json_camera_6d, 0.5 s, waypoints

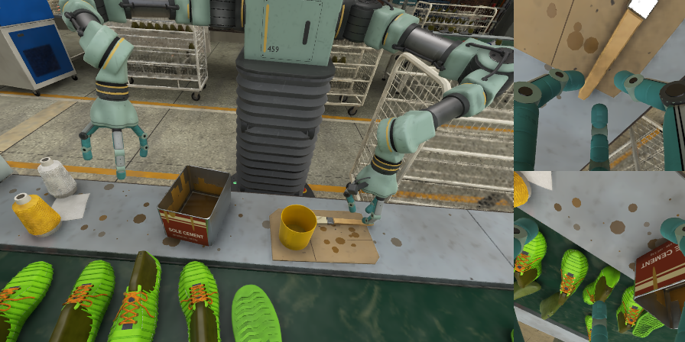R -337 -28 577, -19 88 44, 98 16 10, 123, tips 0 -69 147, 60 34 147, -60 35 147. L 292 113 653, -6 80 59, -86 -35 38, 34, tips 0 25 147, 21 -13 147, -22 -13 147. Camera 541, 6 -76 -65
{"right": {"position": [-0.337, -0.028, 0.577], "rotation": [-0.021, -0.452, 0.892, 0.982, 0.156, 0.102], "gripper": 0.123, "thumb": [0.000, -0.069, 0.147], "index": [0.060, 0.034, 0.147], "middle": [-0.060, 0.035, 0.147]}, "left": {"position": [0.292, 0.113, 0.653], "rotation": [-0.511, 0.485, -0.710, -0.857, -0.346, 0.381], "gripper": 0.034, "thumb": [0.000, 0.025, 0.147], "index": [0.021, -0.013, 0.147], "middle": [-0.022, -0.013, 0.147]}}

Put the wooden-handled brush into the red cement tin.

{"right": {"position": [-0.337, -0.028, 0.577], "rotation": [-0.021, -0.452, 0.892, 0.982, 0.156, 0.102], "gripper": 0.123, "thumb": [0.000, -0.070, 0.147], "index": [0.060, 0.034, 0.147], "middle": [-0.061, 0.034, 0.147]}, "left": {"position": [0.290, 0.134, 0.671], "rotation": [-0.513, 0.485, -0.708, -0.857, -0.346, 0.383], "gripper": 0.034, "thumb": [0.000, 0.025, 0.147], "index": [0.022, -0.013, 0.146], "middle": [-0.022, -0.013, 0.147]}}
